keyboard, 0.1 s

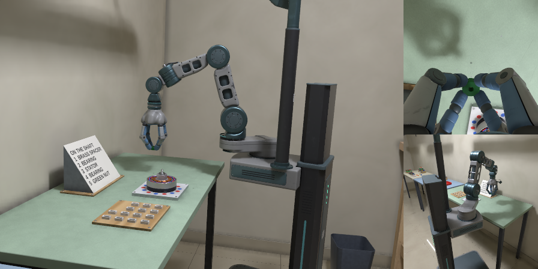R -193 331 1640, 1 100 0, 66 0 -75, 23, tips 0 -20 157, 21 0 157, 0 21 158, -21 0 157. Base. Camera 456, 1 16 99, 100 -5 0

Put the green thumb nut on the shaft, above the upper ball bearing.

> d5 f1 s18 q4 x14
